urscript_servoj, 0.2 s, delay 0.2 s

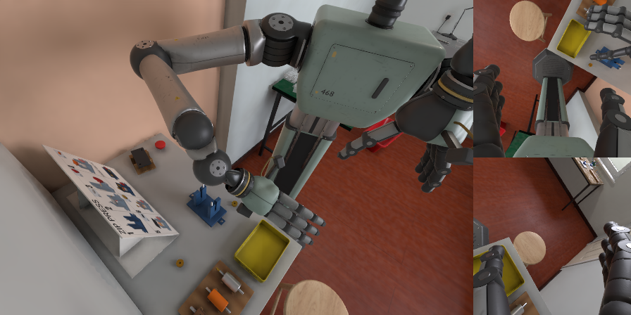R joints 72 61 -76 114 -45 32 102, 461 -73 1095, -11 86 -49, 68 42 59, 126, tips 0 -75 145, 23 74 147, 0 74 147, -23 74 147. L joints 138 19 -97 108 -84 45 -91, 409 39 1276, 0 0 -100, 0 -100 0, 126, tips 0 76 145, 23 -74 147, 0 -74 147, -23 -74 147. Torso joints 801. Base. Camera 746 -195 1560, -65 -9 -75, -28 95 13
servoj([1.2499, 1.0669, -1.3281, 1.9960, -0.7835, 0.5530, 1.7878]) # right
rq_move(0) # right
set_thumb([0.000, -0.075, 0.145]) # right
set_index([0.023, 0.074, 0.147]) # right
set_middle([0.000, 0.074, 0.147]) # right
set_ring([-0.023, 0.074, 0.147]) # right
servoj([2.4000, 0.3257, -1.6944, 1.8900, -1.4646, 0.7898, -1.5841]) # left
rq_move(0) # left
set_thumb([0.000, 0.076, 0.145]) # left
set_index([0.023, -0.074, 0.147]) # left
set_middle([0.000, -0.074, 0.147]) # left
set_ring([-0.023, -0.074, 0.147]) # left
set_torso([0.801])
set_base([0.000, 0.000, 0.0000])

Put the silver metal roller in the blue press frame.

servoj([1.4970, 0.9236, -1.5665, 2.0125, -0.9540, 0.4184, 2.0558]) # right
servoj([2.3981, 0.3260, -1.6935, 1.8924, -1.4629, 0.7880, -1.5809]) # left
set_torso([0.802])
set_base([0.000, 0.000, 0.0003])
